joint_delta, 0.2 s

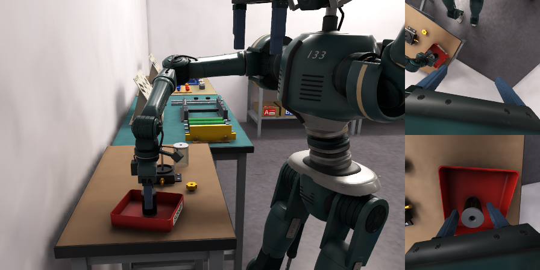R joints 86 25 -111 80 -90 68 -104, 511 -127 54, 1 -1 -100, 33 94 -1, 64. L joints 154 35 -120 95 -41 99 -130, 377 177 487, 0 0 -100, 0 100 0, 110. Torso joints 477. Base. Camera 744 728 527, -40 -86 -31, -91 42 0

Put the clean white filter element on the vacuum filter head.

R504502501504502504501500 B500500500
